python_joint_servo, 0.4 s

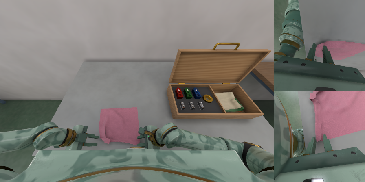R joints 18 38 -72 133 53 -79 9, 189 -15 37, 0 55 -83, 100 1 1, 24. L joints 42 83 -97 136 -130 33 -44, 188 221 45, 1 -55 -84, 100 2 0, 24. Torso joints 385. Base. Head 0 54. Camera 123 0 592, 58 0 -81, 0 -100 0
right.servo_j([0.319, 0.657, -1.260, 2.319, 0.922, -1.372, 0.160])
right.gripper.move(0.024)
left.servo_j([0.734, 1.449, -1.686, 2.378, -2.269, 0.580, -0.769])
left.gripper.move(0.024)
torso.move(0.385)
base.move(0.000, 0.000, 0.000)
head.move(0.001, 0.950)

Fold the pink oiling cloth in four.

right.servo_j([0.425, 0.632, -1.247, 2.326, 1.064, -1.536, 0.253])
right.gripper.move(0.033)
left.servo_j([0.799, 1.388, -1.615, 2.468, -2.521, 0.942, -0.568])
left.gripper.move(0.037)
head.move(0.000, 0.950)
